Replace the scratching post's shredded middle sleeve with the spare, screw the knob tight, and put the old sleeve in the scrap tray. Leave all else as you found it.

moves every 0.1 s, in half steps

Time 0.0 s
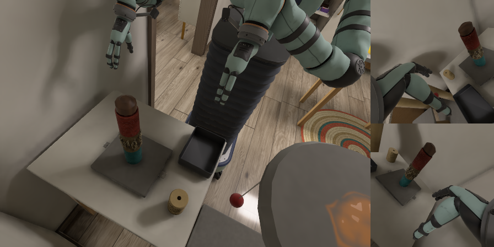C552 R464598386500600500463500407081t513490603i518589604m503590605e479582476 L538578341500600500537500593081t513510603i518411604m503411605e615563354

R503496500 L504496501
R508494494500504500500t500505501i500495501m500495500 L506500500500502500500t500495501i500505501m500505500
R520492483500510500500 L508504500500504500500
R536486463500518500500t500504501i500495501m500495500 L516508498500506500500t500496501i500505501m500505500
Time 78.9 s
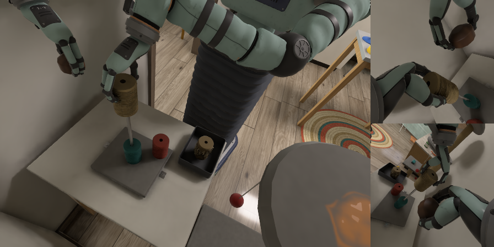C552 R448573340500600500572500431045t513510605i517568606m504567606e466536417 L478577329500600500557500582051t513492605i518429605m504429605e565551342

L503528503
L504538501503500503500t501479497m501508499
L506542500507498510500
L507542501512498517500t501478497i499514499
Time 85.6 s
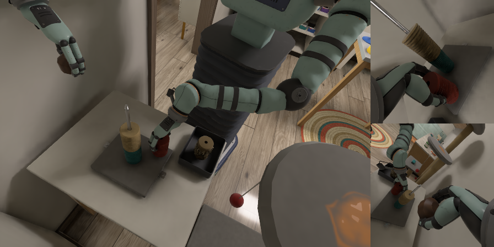C552 R448573340500600500572500431045t513510604i518568605m503567606e466536416 L501642337500600500567500574050t513492605i517429605m503430605e590582347

L503408500t500486498i500509499m501506499e505482474
L501394501t500490500i500506500m501505500e502482477
L501390501t500492500i500505500m500504500e497480480
L501388501t500491500e490478482
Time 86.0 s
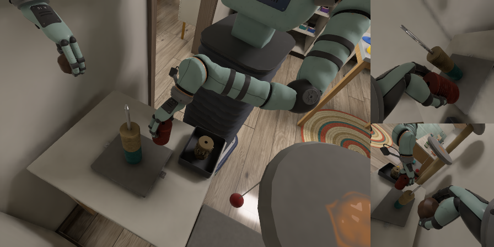C552 R449573340500600500572500431045t513510604i518568605m503567606e466536416 L501618336500600500567500574052t513494605i518429605m503429606e592578342

L501388501t500485499i499508500m500506499e484476485
L499388501500498500500t501474496i499515498m501510498e476476488
L494386500500496500500t503463491i499523496m501514497e466472492
L491388497499494499500e456468496
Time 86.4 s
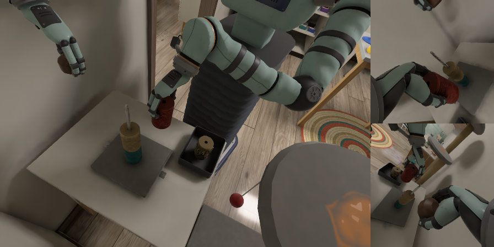C552 R449573340500600500572500431045t513510604i518568605m503567606e466536416 L500594336499600500566500575050t513492605i518429605m503430605e587574339

L489388497499492499500t502465492i499521497e450462499
L483394497500490500500t502469493i499519497m501512497e449446492
L474402495500490500500t501475495i499515498m501510498e450428482
L456426488500492500500t501481498i500511499m500508499e450416482
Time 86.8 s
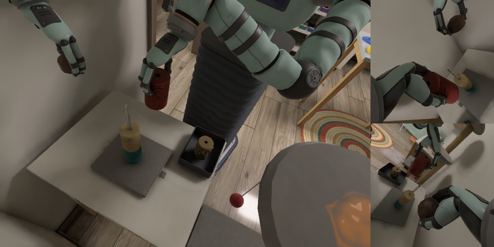C552 R448573340500600500572500431045t513510604i518568605m503567606e466536416 L495573335500600500560500580051t513493605i518429605m503430605e577562337

L439456483500492500500t501486499i500508500m500506499e450410488
L433480480500494500500t500489499i500506500m500505499e453420499
L437494478499496501500t500491500i500504500m501504500e455444515
L456498485t500487499i499507499m501505499
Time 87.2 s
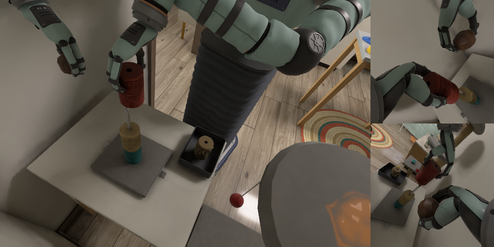C552 R448573340500600500572500431045t513510604i518568605m503567606e466536417 L480570330501600500557499582052t513494605i518429605m503429606e566546338

L479498493t501479498i499513499m501509499
L494498497t502468493i499519497m500512497
L500498500t502466492i499521497m500513497
Lt502467493i499520497
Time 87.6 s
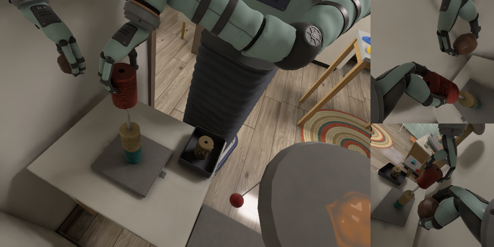C552 R448573340500600500572500431045t513510604i518568605m503567606e466536417 L478571330500600500557500582050t513492605i518429605m503430605e564544339

Lt502470494i499518498m501511498
Lt501475496i500515498m501510498
Lt501481498i500511499m501508499
L506496500500498500500t500486499i500508500m501506499
Lt500489499i499506500m500505499
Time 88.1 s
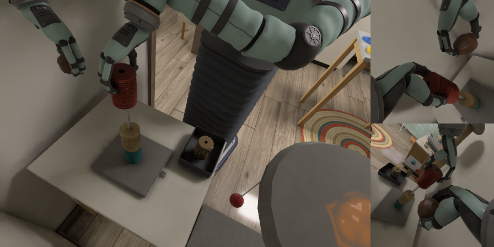C552 R448573340500600500572500431045t513510604i518568605m503567606e466536417 L478571329500600500557500582051t513493605i518429605m503430606e564544339

L504498501t500489499
L504502501t501483498i499510499m500507499
L506506500t502473496i499517498m501511498
L507510498t502468493i500520497m501513497
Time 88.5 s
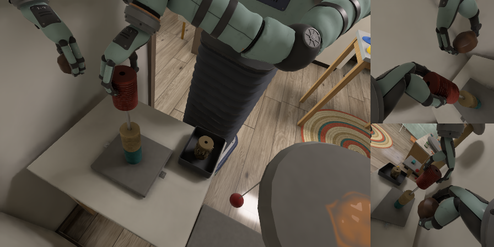C552 R448573340500600500572500431045t513510604i518568605m503567606e466536417 L478572329500600500556500583051t513493604i518429605m503430606e565545339

L507514498
L504514499t502470494i499518497m500511497
L503510500t501473495i499517498m500511498
L504504501t501477496i499514498m500509498
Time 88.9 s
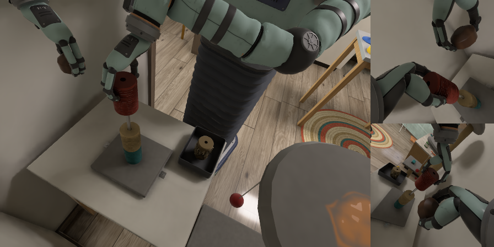C552 R448573340500600500572500431045t513510604i518568605m503567606e466536417 L478576329500600500556500583050t513493605i518429605m503430605e565547339

L504500501t501481498i500511499m501508499
Lt500485498i500509499m501506499
Lt500487499i499507500m501505499
Lt500489499i499506500
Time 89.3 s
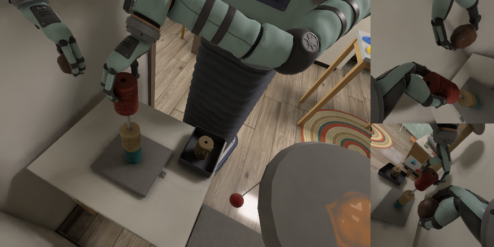C552 R448573340500600500572500431045t513510604i518568605m503567606e466536417 L478576329500600500556500583051t513493604i518429605m504430605e565547339

Lt500487499i499507500m500506499
Lt501481498i500511499m500508499
Lt502473496i499516498m500511498
L506496503i499517498
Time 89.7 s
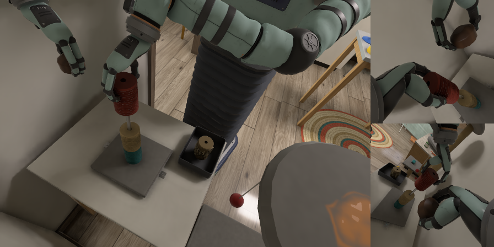C552 R448573340500600500572500431045t513510604i518568605m503567606e466536417 L478576329500600500556500583051t513493604i518429605m503430605e565547339

Li499516498
Lt501475496i500515498m501510498
hold
Lt501477497i500514499m501509499
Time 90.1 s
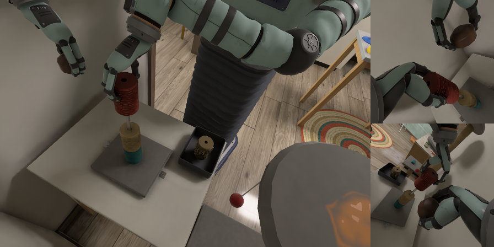C552 R448573340500600500572500431045t513510604i518568605m503567606e466536417 L479576329500600500556500583051t513493604i518430605m503430605e565547339

Lt501478497i499513499
L504502501i499512499
L504510501t501479497
L501522501
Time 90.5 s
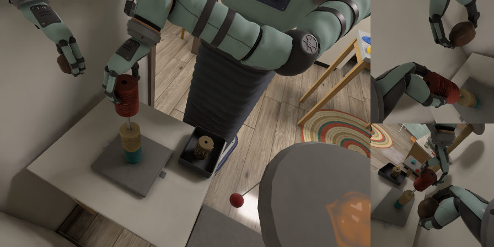C552 R448573340500600500572500431045t513510604i518568605m503567606e466536417 L479578329500600500556500583051t513493604i518429605m504430606e566548339

L501536501
L503548503
L504556501
L504560501
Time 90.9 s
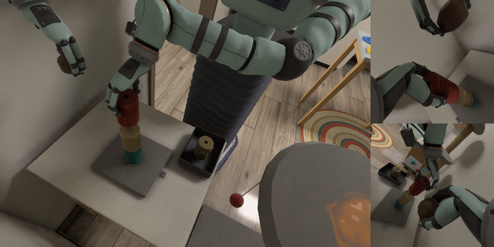C552 R448573340500600500572500431045t513510604i518568605m503567606e466536417 L478590329500600500556500583051t513493604i518429605m504430606e566553341

L504556501
L504544501t501480498i499511499m500508498
L504530501t501482498
L504516501i499510499
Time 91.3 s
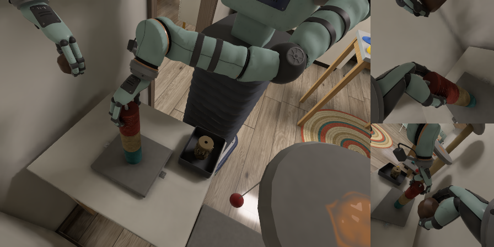C552 R448573340500600500572500431045t513510604i518568605m503567606e466536417 L478600329500600500556500583051t513493604i518429605m503430605e567557343

L504506501t501479498i500512499
L504500501t501477497i500513499m501509499
Li500514499
Lt501476496i499515498
Lm500510498
L504500501t500482498i499511499m500507499
Lt500494500i500504500m500503500
L504498501t500501500i500499500m500499500
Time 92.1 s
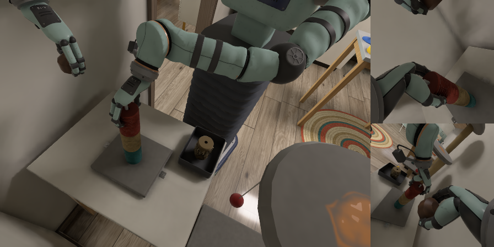C552 R448573340500600500572500431045t513510604i518568605m503567606e466536416 L478600329500600500556500583051t514493604i518429605m503430605e567557343

Lt500501500i500499500m500499500
L503494500t500502500i500498500m500498500
L504482501t500502500i500498500m500498500
L506466500t500505500i500495500m500494500e498484490
L510446501t500508500i500492500m500491500e500478483
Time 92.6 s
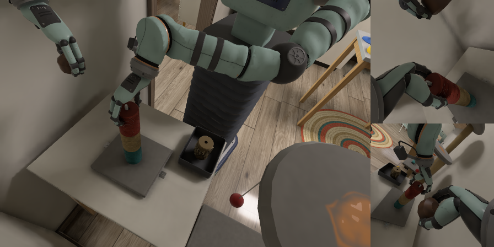C552 R448573340500600500572500431045t513510604i518568605m503567606e466536417 L478598329500600500556500583057t514496604i518426605m503427605e567556342

L517430503t499507500
R513498498500498500500 L537438505501504499500
R524500495500494500500 L560458508501510499500
R544506489501488501500 L581492509500520500500
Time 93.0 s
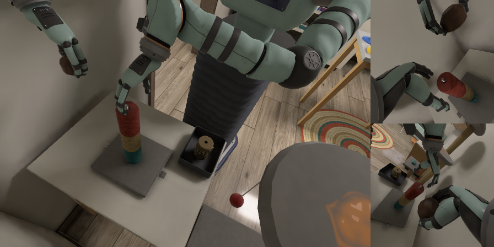C552 R450573339500600500574500432045t513510604i518568605m503567606e467536416 L486585330500600500559500580072t513503604i518419605m503419606e573555336

R561510483501482501500 L598520511500528500500
R572512478500478500500 L605536512501534499500
R576514476500476500500 L605542512501538499500
R576516476500476500500 L601542511501538499500
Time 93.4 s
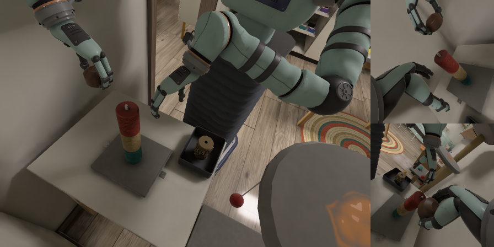C552 R464577334499600500583501445045t513510604i518568605m503567606e471539411 L507592333499600499577501563072t513504604i518419605m503419605e596565328

R573518479500476500500 L591538513501534499500
R561522483499482499500 L567528512500526497500
R545526488499490499500 L543518508500516497500
R524522495500494500500 L520508505
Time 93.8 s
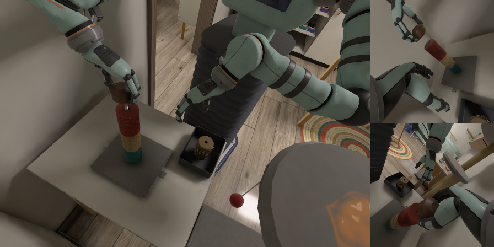C552 R477581330500600500590500456045t513510604i518568605m503567606e478542406 L521598334499600499588501548072t513504604i518419605m503419605e613568326

R507514501500498500500 L506502503501502499500
R501506504 L500498503
hold
L500496503
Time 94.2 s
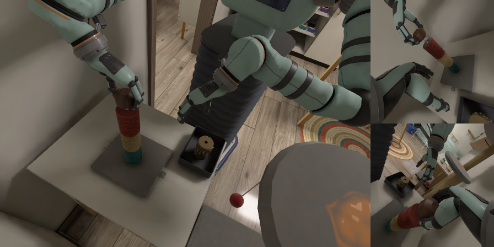C552 R478585329500600500590500457045t513510604i518568605m503567606e479542405 L522599335500600500589500546072t513504604i518419605m503419605e614568326

hold
hold
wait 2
R499496504 L499498501
L497498503
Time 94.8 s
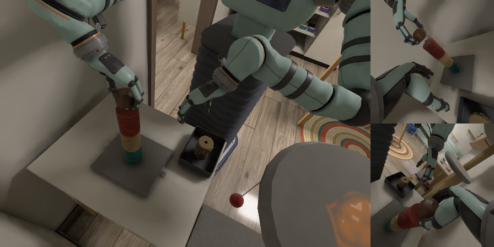C552 R478585329500600500590500457045t513510604i518568605m503567606e479542405 L522599335500600500589500546072t513504604i518419605m503419605e614568326

R500498506
hold
R501496504
hold
R503498503
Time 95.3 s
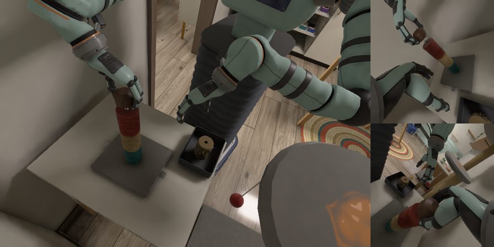C552 R478585329500600500590500457045t513510604i518568605m503567606e478543406 L522599335500600500589500546072t513504604i518419605m503419605e614568326

R503502503
R501506504
R501510504
R501512504
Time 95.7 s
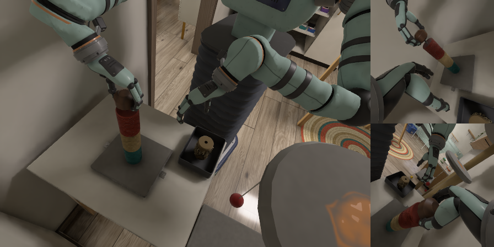C552 R478586329500600500590500457045t513510604i518568605m503567606e479543405 L522599335500600500589500546072t513504604i518419605m503419605e614568326

R501508504
hold
hold
R501498504
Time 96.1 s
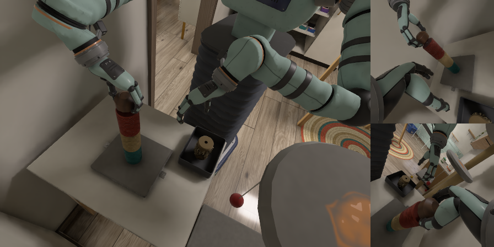C552 R478588329500600500590500457045t513510604i518568605m503567605e479544405 L522599335500600500589500546072t513504604i518419605m503419605e614568326

hold
hold
R501500504
R501502504
